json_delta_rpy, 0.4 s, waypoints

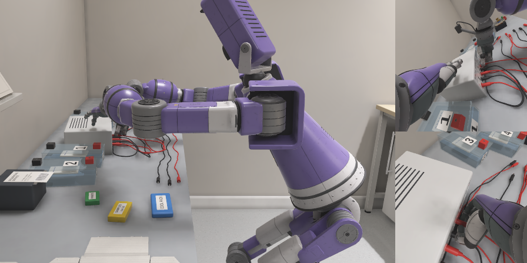R 659 -303 29, 18 55 -81, 27 -82 -50, 6, tips 17 32 107, 19 60 109, 7 45 64, -10 42 57. L 648 -123 103, 16 -19 -97, -63 74 -25, 16, tips 56 -104 75, 27 -143 98, 6 -126 123, -18 -143 99. Base. Camera 174 1250 518, 9 -96 -27, -99 -10 4

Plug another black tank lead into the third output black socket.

{"right": {"position": {"x": -32.0, "y": 7.1, "z": 54.5}, "rotation": {"roll": -0.8, "pitch": -2.4, "yaw": 6.3}, "grip": 0.12, "thumb": {"thumb_x": 0.0, "thumb_y": -3.0, "thumb_z": -0.9}, "index": {"index_x": -1.0, "index_y": 5.8, "index_z": -1.0}, "middle": {"middle_x": 0.0, "middle_y": -1.4, "middle_z": 8.2}, "ring": {"ring_x": 0.0, "ring_y": -1.6, "ring_z": 7.8}}, "left": {"position": {"x": 15.2, "y": 48.5, "z": 34.4}, "rotation": {"roll": 4.2, "pitch": 4.0, "yaw": 11.3}, "grip": 0.30, "thumb": {"thumb_x": 0.1, "thumb_y": 0.0, "thumb_z": 0.0}, "index": {"index_x": -0.3, "index_y": -0.5, "index_z": -1.5}, "middle": {"middle_x": -1.6, "middle_y": -25.7, "middle_z": -20.1}, "ring": {"ring_x": 0.2, "ring_y": -1.1, "ring_z": -0.9}}, "base": {"forward": 0.1, "left": -0.1, "turn_left": 0.0}}
